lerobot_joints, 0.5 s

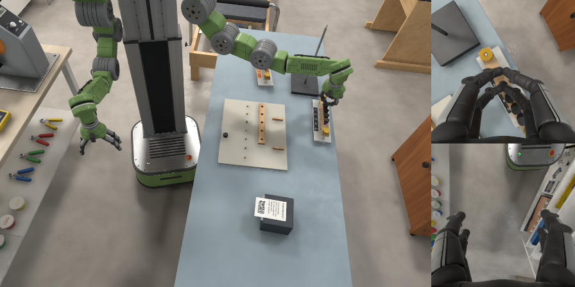R joints 11 -33 78 69 117 152 16, 423 -262 62, 0 0 -100, 0 100 0, 126, tips 18 -74 147, 18 74 147, -18 74 147, -18 -74 147. L joints 57 46 24 33 120 120 -61, 352 764 113, -22 26 -94, 77 64 0, 0, tips 18 5 147, 18 -7 147, -18 -6 146, -18 6 147. Torso joints 668. Base. Camera 1224 15 1143, -56 15 -82, 19 98 5
{"right_j1.pos": 11.0, "right_j2.pos": -32.5, "right_j3.pos": 78.3, "right_j4.pos": 68.6, "right_j5.pos": 116.7, "right_j6.pos": 151.9, "right_j7.pos": 15.7, "right_grip.pos": 100, "right_thumb_x.pos": 18.4, "right_thumb_y.pos": -73.9, "right_thumb_z.pos": 146.7, "right_index_x.pos": 18.4, "right_index_y.pos": 73.7, "right_index_z.pos": 146.7, "right_middle_x.pos": -18.4, "right_middle_y.pos": 73.7, "right_middle_z.pos": 146.7, "right_ring_x.pos": -18.4, "right_ring_y.pos": -73.7, "right_ring_z.pos": 146.7, "left_j1.pos": 57.0, "left_j2.pos": 46.1, "left_j3.pos": 24.4, "left_j4.pos": 33.1, "left_j5.pos": 120.2, "left_j6.pos": 120.0, "left_j7.pos": -61.3, "left_grip.pos": 0, "left_thumb_x.pos": 18.1, "left_thumb_y.pos": 5.3, "left_thumb_z.pos": 146.9, "left_index_x.pos": 18.4, "left_index_y.pos": -6.9, "left_index_z.pos": 147.0, "left_middle_x.pos": -18.4, "left_middle_y.pos": -6.5, "left_middle_z.pos": 146.5, "left_ring_x.pos": -18.4, "left_ring_y.pos": 6.2, "left_ring_z.pos": 146.5, "t1.pos": 667.9, "forward.pos": 0.0, "left.pos": 0.0, "turn_left.pos": 0.0}

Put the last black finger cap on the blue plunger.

{"right_j1.pos": 11.0, "right_j2.pos": -32.6, "right_j3.pos": 78.3, "right_j4.pos": 68.6, "right_j5.pos": 116.7, "right_j6.pos": 151.9, "right_j7.pos": 15.6, "right_grip.pos": 100, "right_thumb_x.pos": 18.4, "right_thumb_y.pos": -73.8, "right_thumb_z.pos": 146.7, "right_index_x.pos": 18.4, "right_index_y.pos": 73.6, "right_index_z.pos": 146.7, "right_middle_x.pos": -18.4, "right_middle_y.pos": 73.6, "right_middle_z.pos": 146.7, "right_ring_x.pos": -18.4, "right_ring_y.pos": -73.6, "right_ring_z.pos": 146.7, "left_j1.pos": 49.4, "left_j2.pos": 40.1, "left_j3.pos": 34.7, "left_j4.pos": 34.3, "left_j5.pos": 110.7, "left_j6.pos": 130.5, "left_j7.pos": -65.4, "left_grip.pos": 24, "left_thumb_x.pos": 18.1, "left_thumb_y.pos": 24.2, "left_thumb_z.pos": 146.5, "left_index_x.pos": 18.4, "left_index_y.pos": -24.3, "left_index_z.pos": 146.6, "left_middle_x.pos": -18.4, "left_middle_y.pos": -23.1, "left_middle_z.pos": 146.1, "left_ring_x.pos": -18.4, "left_ring_y.pos": 22.8, "left_ring_z.pos": 146.1, "t1.pos": 668.3, "forward.pos": 0.1, "left.pos": 0.1, "turn_left.pos": 0.0}
